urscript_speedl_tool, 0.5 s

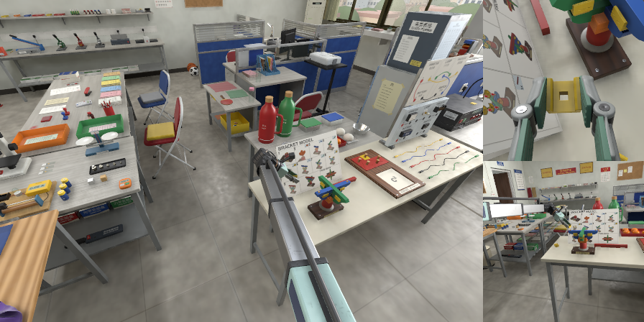R 271 751 796, 78 62 8, 10 0 -99, 31. Base. Camera 926, 0 63 78, 100 0 0

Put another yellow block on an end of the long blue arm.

speedl(in_tool([0.173, 0.047, 0.129, 0.22, 0.00, -0.16]), a=5)
rq_move(255)
set_base([0.000, 0.000, 0.000])
